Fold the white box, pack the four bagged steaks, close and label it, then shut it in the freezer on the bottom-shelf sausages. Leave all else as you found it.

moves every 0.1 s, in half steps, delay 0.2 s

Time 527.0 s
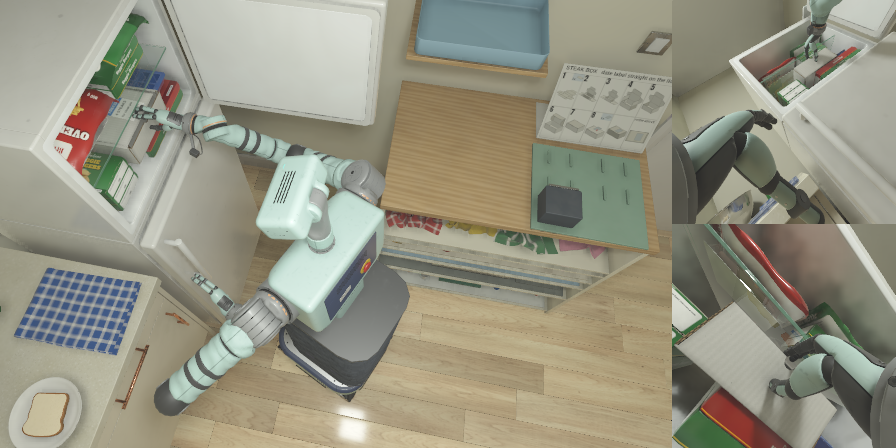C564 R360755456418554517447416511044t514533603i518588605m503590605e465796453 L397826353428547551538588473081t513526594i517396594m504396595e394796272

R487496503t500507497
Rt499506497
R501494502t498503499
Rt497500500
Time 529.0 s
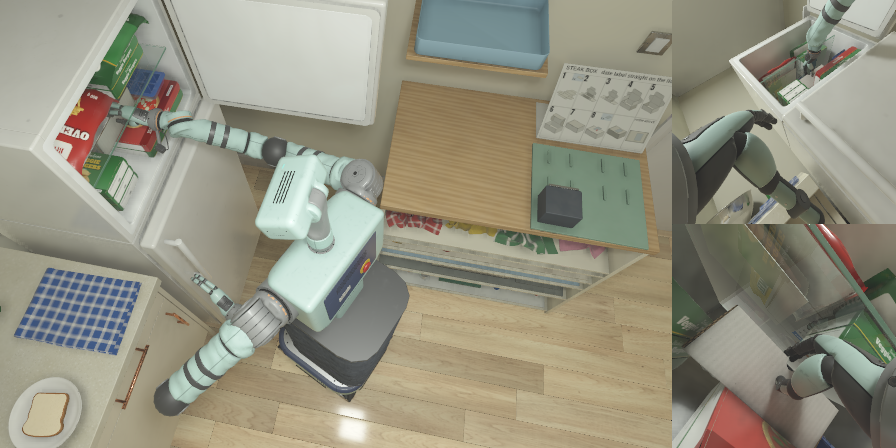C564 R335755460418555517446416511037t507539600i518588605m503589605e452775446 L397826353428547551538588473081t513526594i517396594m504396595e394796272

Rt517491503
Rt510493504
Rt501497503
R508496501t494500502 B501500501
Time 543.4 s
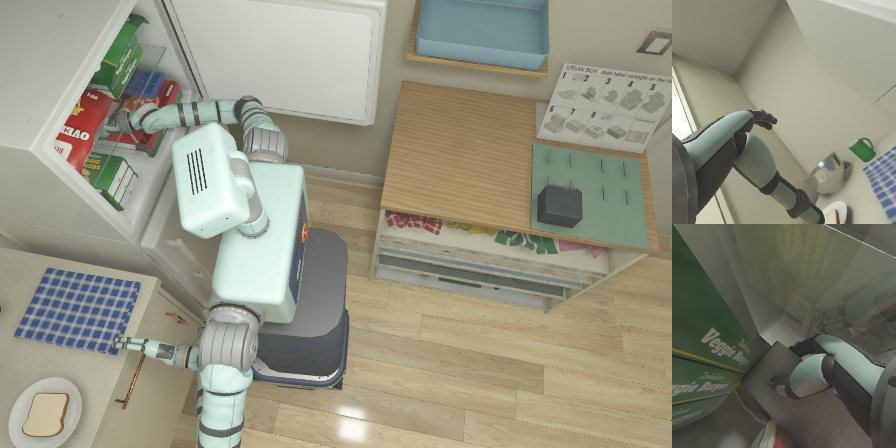C564 R313759446420558483444418487046t514534602i518593603m503593605e432761473 L368786301412547508547588495081t513526594i517396594m504396595e434764227

hold
hold
R497496503500500500500t500494504m501494503
R500488503t502492505m502491505
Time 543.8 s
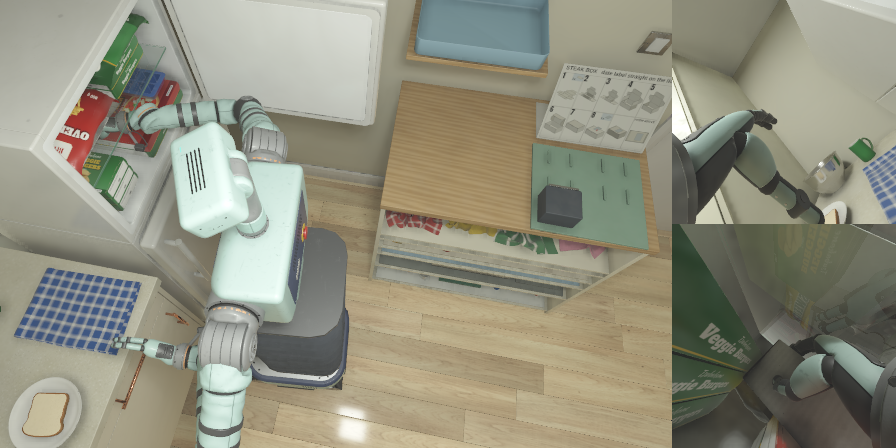C564 R313759446421558483443419488046t512536601i518595602m503594603e431761472 L368786301412547508547588495081t513526594i517396594m504396595e434764227

R503482503500500503500t503491505m502492505
R505480503498500504500t502494503m502491505
R519480507498506504500t499500500m500492503
R533484514500510503500t498503498m499499499
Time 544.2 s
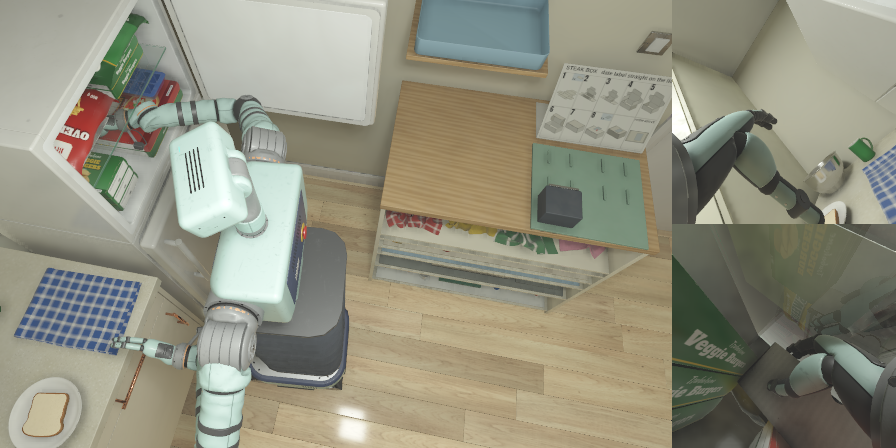C564 R313756447420557482445418488051t515527606i518595602m505587608e432760473 L368786301412547508547588495081t513526594i517396594m504396595e434764227

R541490520500514503500m499504497
R543494529500520503500t499502499m499507497
R534498540501524502500m499505498
R522498544501526502500m499504498
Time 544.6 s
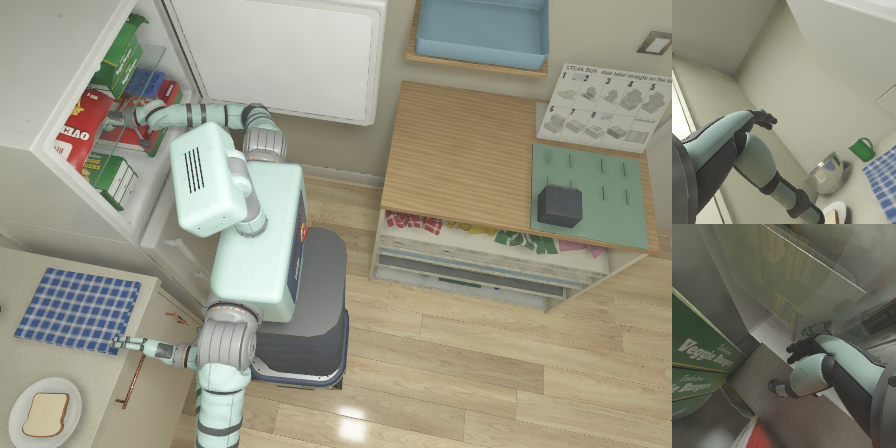C564 R321754452417555491445417495048t513530604i518595602m504587607e439770469 L368786301412547508547588495081t513526594i517396594m504396595e434764227

R518496545500526500500m499506497
R517496548500528500500m499507496
R517494548500528500500m499508496
R520492546500528500500m499509497
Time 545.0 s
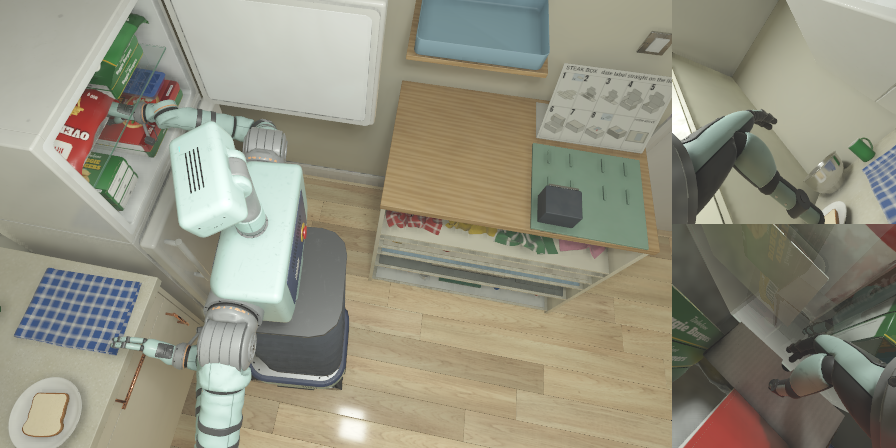C564 R325755463417555508445417505049t513530605i518595602m504589605e441779461 L368786301412547508547588495081t513526594i517396594m504396595e434764227

R522492547501528502500
R520490546500526503500m498508499
R517492538500522503500m497506499
R515492530500518500500m497503500
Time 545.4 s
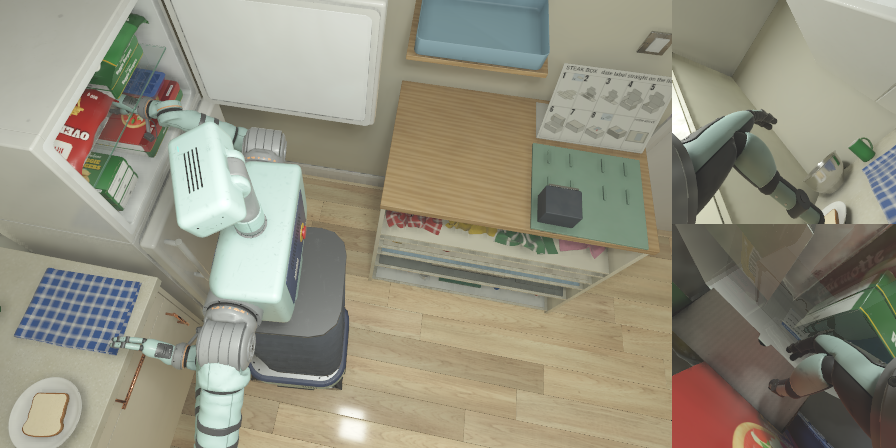C564 R328755475420555524447417516051t513530605i518595602m504592605e440785453 L368786301412547508547588495081t513526594i517396594m504396595e434764227

R510492515500510500500m497500500
Rm498497500
Rm500496499
Rm501497498
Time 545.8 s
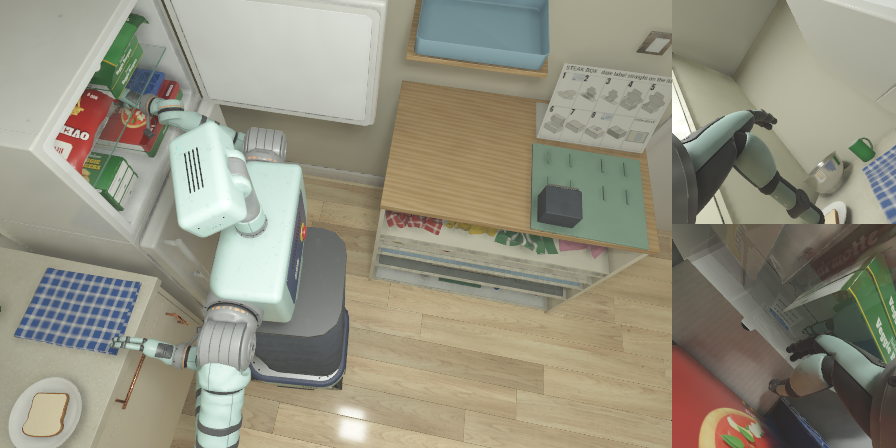C564 R330755479422555531449417520050t513530605i518595602m502590606e439786450 L368786301412547508547588495081t513526594i517396594m504396595e434764227

R503496500m503499497
R500498506500502500500m504503497
R496498511m504509498
R490498516500502500500m502512499
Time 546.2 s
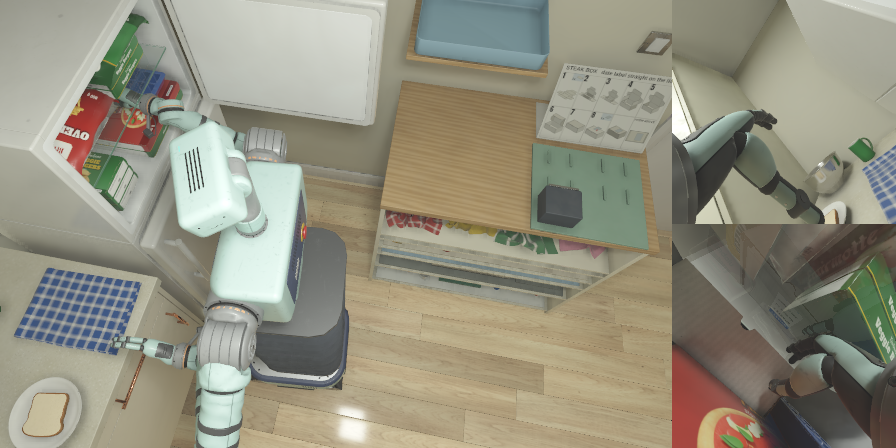C564 R329755480423555531449417521047t513530605i518595602m505585604e438786450 L368786301412547508547588495081t513526594i517396594m504396595e434764227

R487498519m499510499
R486496514m495507500
R484496509m492504501
R484496506t501502499m491499502
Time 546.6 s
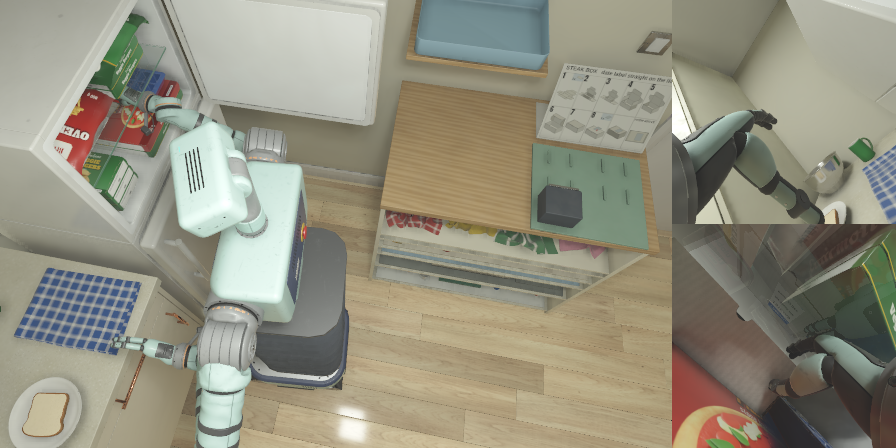C564 R326755483423555532449417521052t512530605i518596602m505594604e436785452 L368786301412547508547588495081t513526594i517396594m504396595e434764227

R484496506m494493502
R485498504t501500499m500490502
R488498502t501499499m505495500
R494498502t502499499m506499499
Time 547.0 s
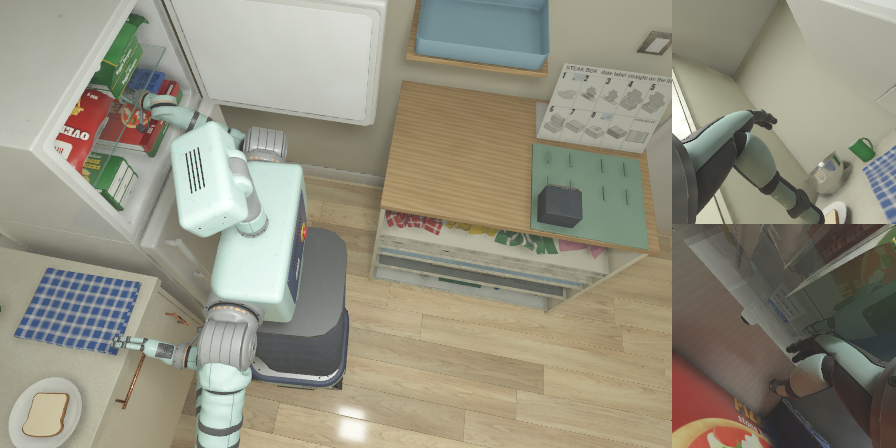C564 R323755485423555532449417521049t512531604i518596602m497590606e432783452 L368786301412547508547588495081t513526594i517396594m504396595e434764227

Rt502501498m504502499
Rt503505497
Rt503510496
Rt503514496
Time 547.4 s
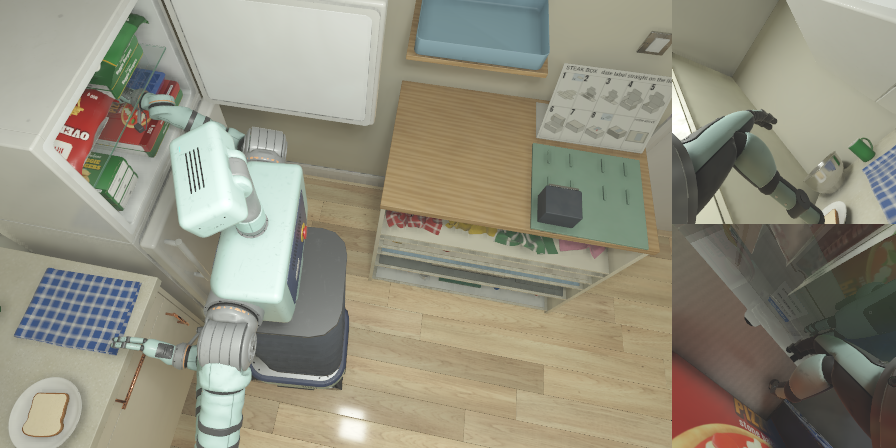C564 R322755485423555532449417521049t514531602i518596602m503589606e432783452 L368786301412547508547588495081t513526594i517396594m504396595e434764227

R497496500t503514496
R493496501t501510499
R490496501t499501502
R488498502t496490505
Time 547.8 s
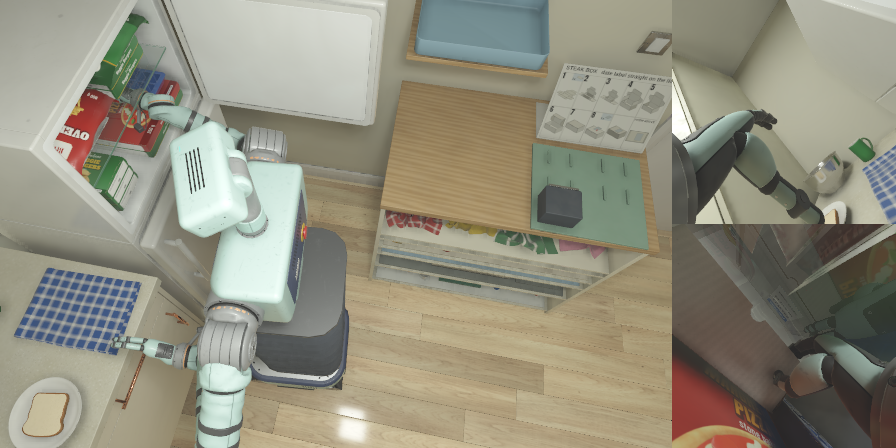C564 R321755485423555532449417521036t516544599i518596602m503590605e431782452 L368786301412547508547588495081t513526594i517396594m504396595e434764227

R488498502t494480506
R491496502t493473505
Rt496477503
R499498498t500489501
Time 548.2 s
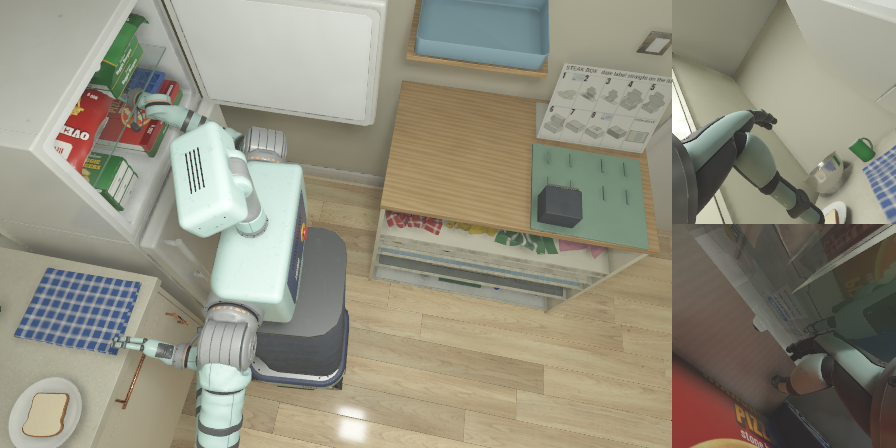C564 R319755486423555532449417521052t510529605i518596602m503590606e429782452 L368786301412547508547588495081t513526594i517396594m504396595e434764227

R502498499t503505499
Rt504512499
Rt503512499
hold
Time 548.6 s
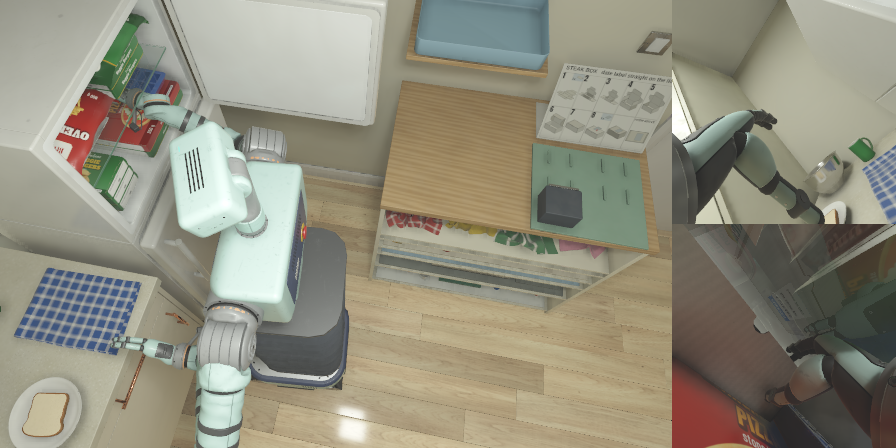C564 R318755486423555532449417521058t511523606i518596602m503590606e429782452 L368786301412547508547588495081t513526594i517396594m504396595e434764227

R506496498t501504499
R512496498t501504499
R519496497
R527496495500502500500t500501500
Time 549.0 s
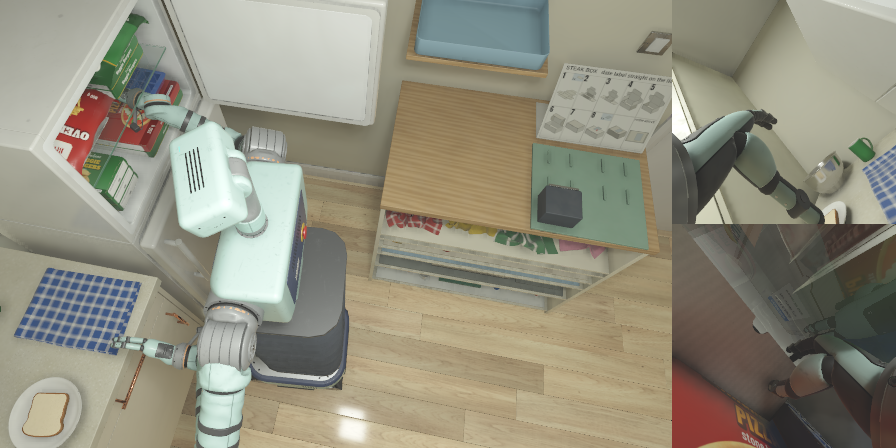C564 R319755485423555532449417521050t513530605i518596602m503590606e430782452 L368786301412547508547588495081t513526594i517396594m504396595e434764227

R539494496496504501500
R550492500491504502500
R551490501488504502500
R545490501488506502500
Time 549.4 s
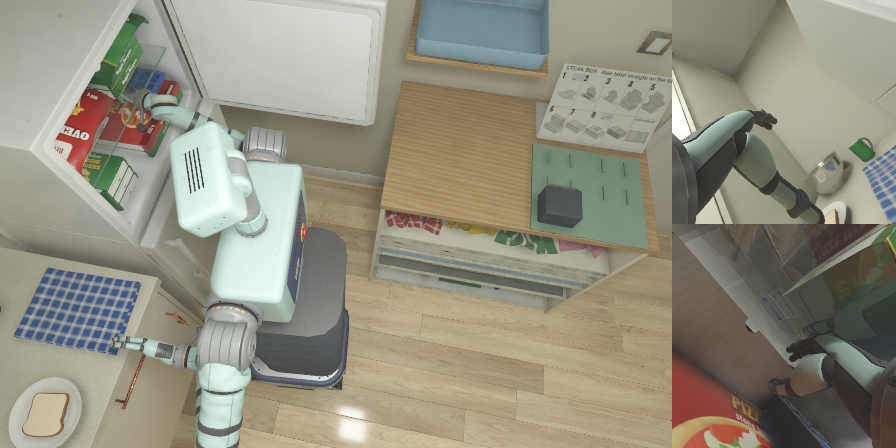C564 R327755485423556532450417525049t513531605i518596602m503590606e435785451 L368786301412547508547588495081t513526594i517396594m504396595e434764227

R533492501m501501499
R516494500498502501500m501503498
Rm501505497
Rm500507497
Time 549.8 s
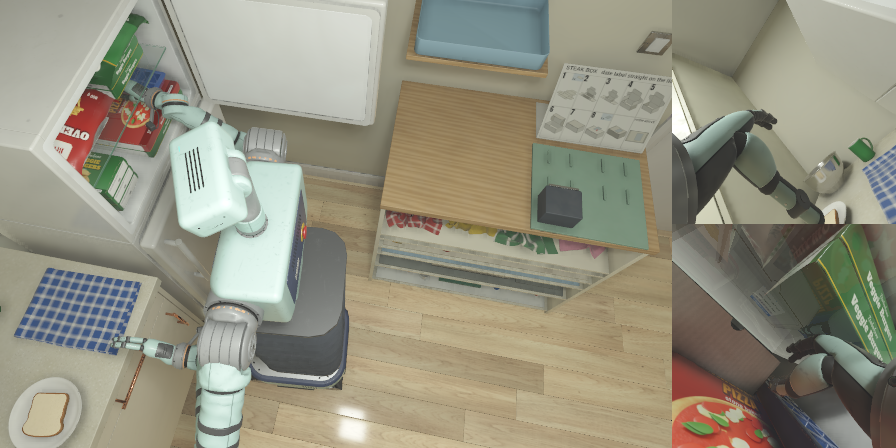C564 R334754486424557531451418531048t513531605i518596602m504587606e439787450 L368786301412547508547588495081t513526594i517396594m504396595e434764227

Rm499510496
Rt503501500i500501499
Rt522510496i501505497m499511497
Rt537524486i503518488m499521494
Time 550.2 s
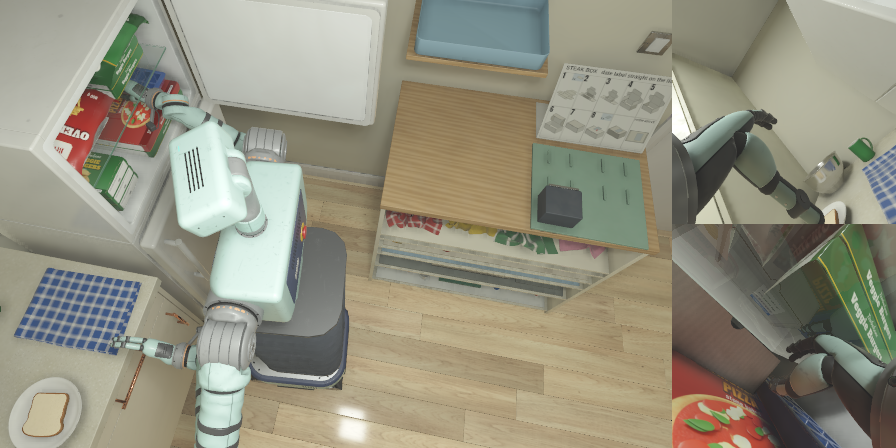C564 R334755486424557531451418531049t513531605i518595602m504590604e439787449 L368786301412547508547588495081t513526594i517396594m504396595e434764227

Rt538537474i504520485m500532487
Rt520543465i504518484m500530487
Rt500538467m500526483
Rt494523479i502508491m499519485
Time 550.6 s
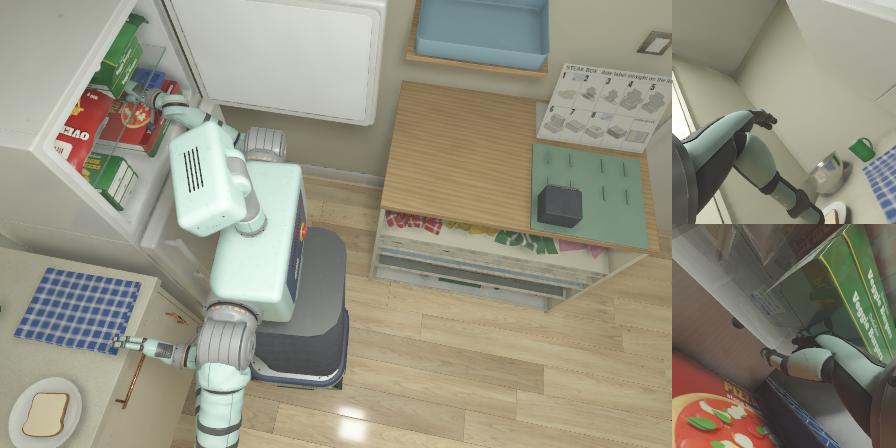C564 R334755486424557531451418531036t556563583i521613590m504610601e439787449 L368786301412547508547588495081t513526594i517396594m504396595e434764227

Rt495509492i500503497m499511490
Rt498495504i497490508m498490504
Rt494482511i492463518m498447507
Rt485470511i493436517m500424480
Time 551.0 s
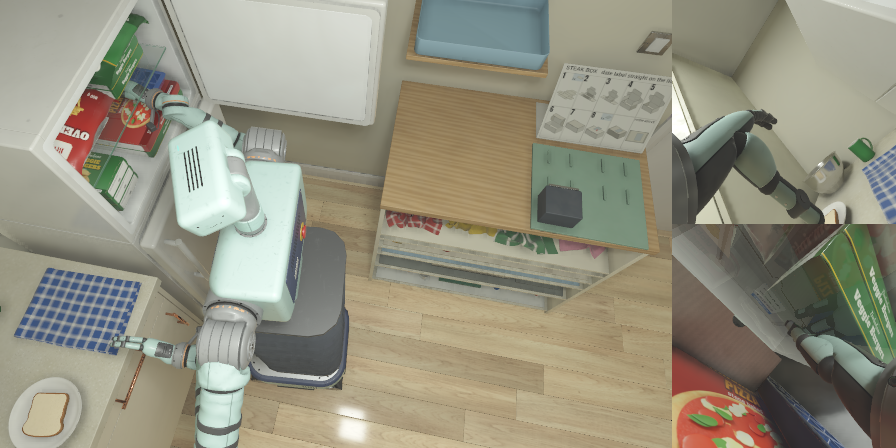C564 R334756486424558531451419531018t551585563i521613589m505618597e439787449 L368786301412547508547588495081t513526594i517396594m504396595e434764227

Rt474462502i496438508m501437460
Rt475468495m502467460
Rt482478494m501492477
Rt492489496m500499490
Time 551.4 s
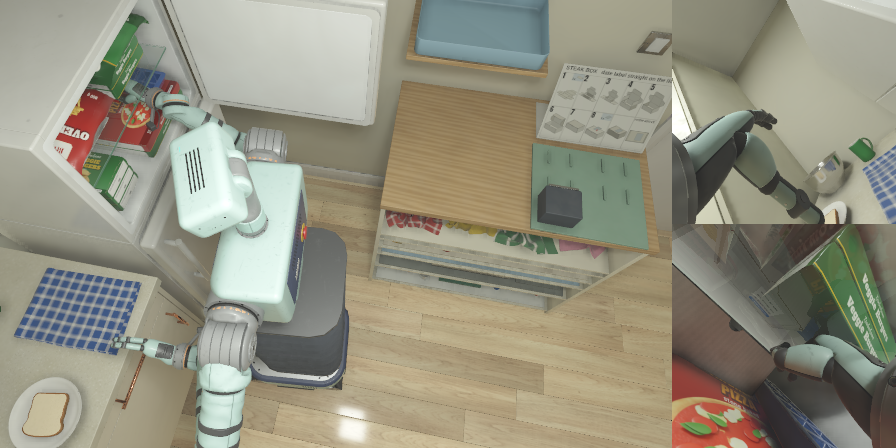C564 R334754485424556531452418531000t528549572i514545606m505538570e439787449 L368786301412547508547588495081t513526594i517396594m504396595e434764227

Rt494495497m500500494
R504498505499500498500t497499498m500500497
R506498513497502497500t498500498i500501500m500500501
R509496523497506497500
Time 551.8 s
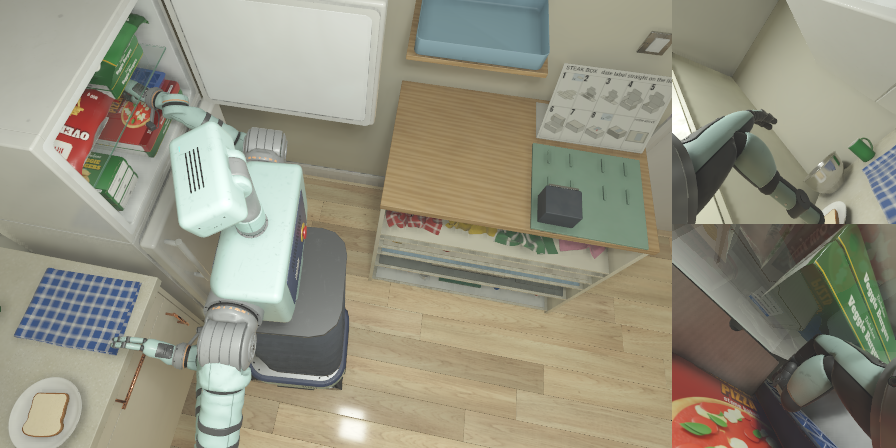C564 R334754486424557531451418531000t519537569i514540604m505537560e439787450 L368786301412547508547588495081t513526594i517396594m504396595e434764227

R513496534497508497500
R514498538495508497500i500501501m500500501
R513498537495506497500
R510498533495506497500
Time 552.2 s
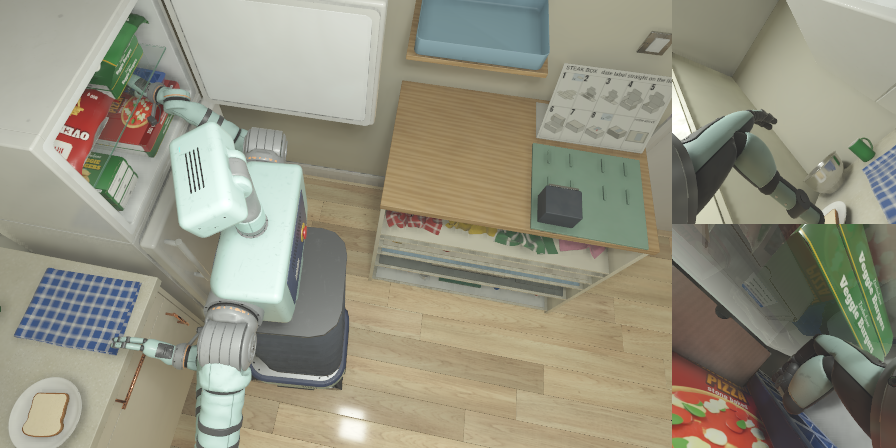C564 R336754493427560533451421536000t518537568i515539604m505537562e439785452 L368786301412547508547588495081t513526594i517396594m504396595e434764227

R509498532493506498500
R507498530493506501500
R506500529491506502500
R505500527493506501500
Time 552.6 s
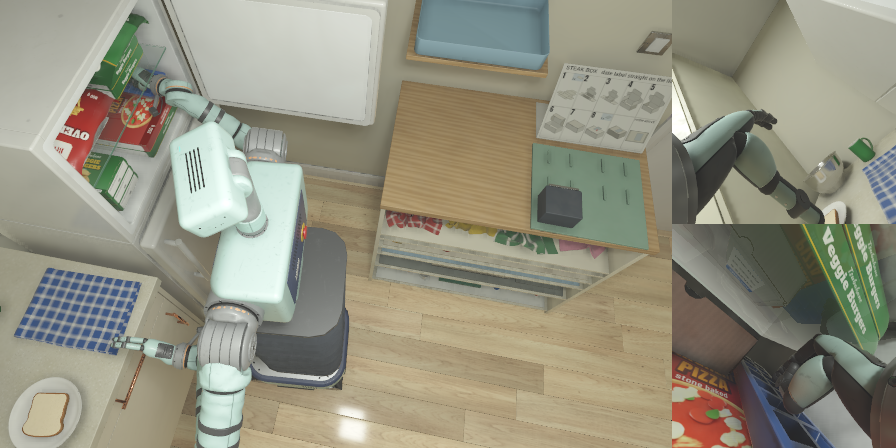C564 R338755500429562533452423542000t518537568i515540605m505537562e439783455 L368786301412547508547588495081t513526594i517396594m504396595e434764227

R506500529493506501500
R506498526493504501500
R504498520494504500500
R503498513
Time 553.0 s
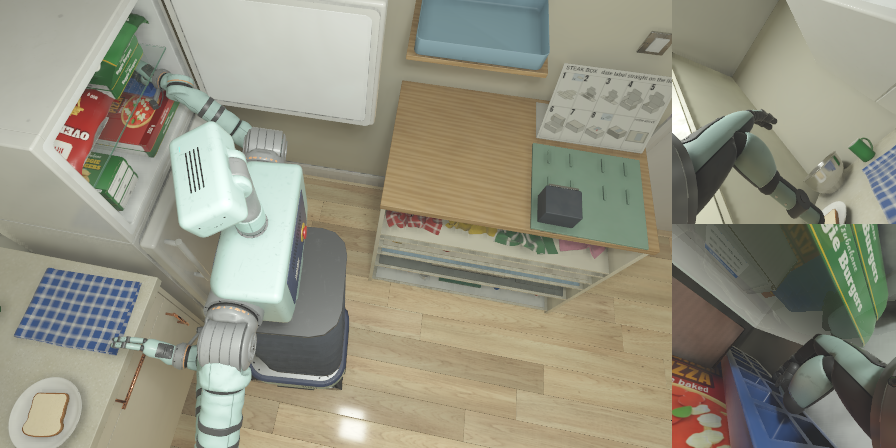C564 R339755507430564532454426548000t518537568i515540605m505537562e438782456 L368786301412547508547588495081t513526594i517396594m504396595e434764227

R502496506498502501500
R502496499
hold
hold
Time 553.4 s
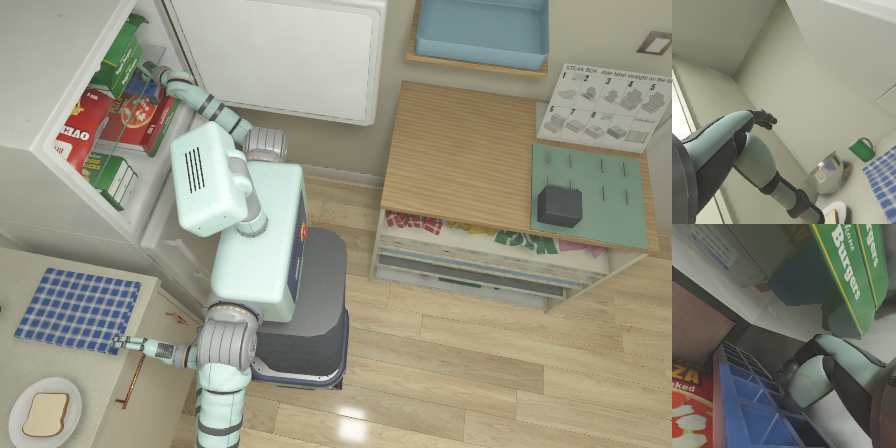C564 R339755509430564532455426550000t518537568i515540605m505537562e437782456 L368786301412547508547588495081t513526594i517396594m504396595e434764227

hold
R500498503
R498500507499500498500
R495502507
R494504508499500498500
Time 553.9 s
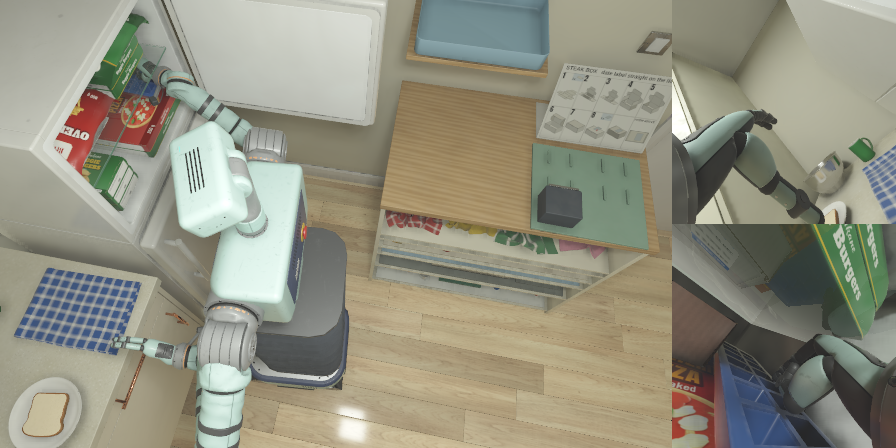C564 R339756509430564532455426550000t518537568i515540605m505537562e437781457 L368786301412547508547588495081t513526594i517396594m504396595e434764227

R497506505499500496500
R501508502
R504508499
R506508498499500498500
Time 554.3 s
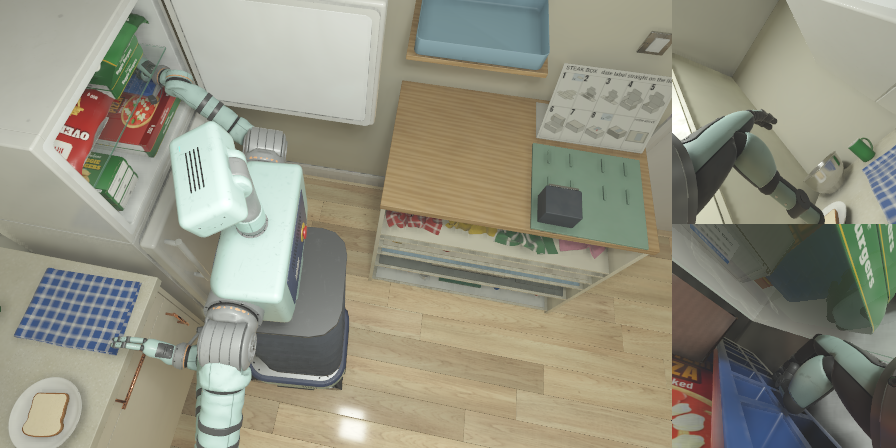C564 R338758510432566531453428551000t518537568i515540605m505537562e437781457 L368786301412547508547588495081t513526594i517396594m504396595e434764227

R506508498
R509506498
R513506497t499498500
R513506497
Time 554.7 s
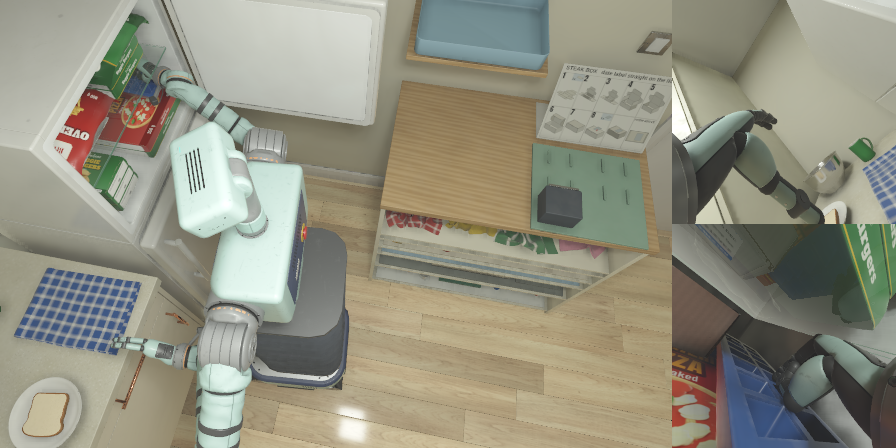C564 R339759510433567530452429552000t518539567i515540605m505537562e438781457 L368786301412547508547588495081t513526594i517396594m504396595e434764227

R516504497
R520504496t499497501i500499500
R522506495t499497501
R522506495
